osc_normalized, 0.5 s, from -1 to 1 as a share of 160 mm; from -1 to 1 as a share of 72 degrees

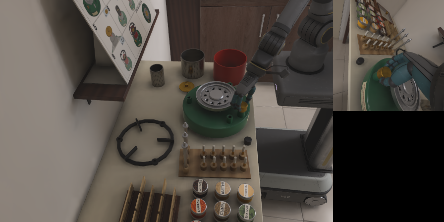R 330 322 114, -1 -1 -100, 73 68 -1, 28, tips 12 19 104, 20 59 105, 5 60 105. Base. Camera 427 1001 775, 17 -68 -71, -98 -16 -9

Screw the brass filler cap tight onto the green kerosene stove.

[0.000, 0.007, 0.000, 0.002, -0.007, -0.498, 0.67, 0.000, 0.000, 0.000, 0.000, 0.000, 0.000, -0.006, -0.008, -0.002, 0.000, 0.000, 0.000]
